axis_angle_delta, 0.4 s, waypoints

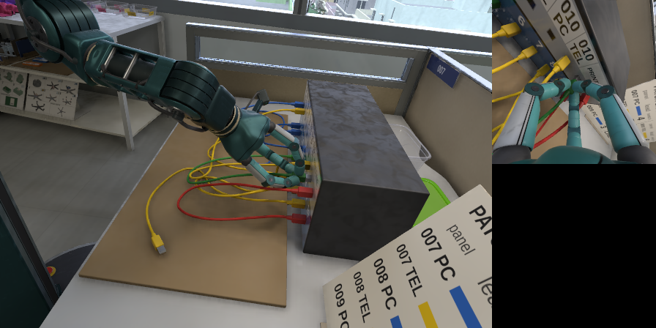R 390 -390 121, 62 -56 -56, -38 -83 42, 7, tips 0 -15 152, 5 3 151, -13 7 152. Base. Camera 35 -687 442, 52 64 -57, 81 -59 7

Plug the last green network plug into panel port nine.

position: 0.4 -0.4 -0.1; rotation: 0.73 0.67 -0.15 0.1; gripper: 0.0; thumb: 0.0 1.2 -0.6; index: -1.1 -0.6 -0.7; middle: 1.5 -0.9 -0.9
base: 0.0 0.0 0.0
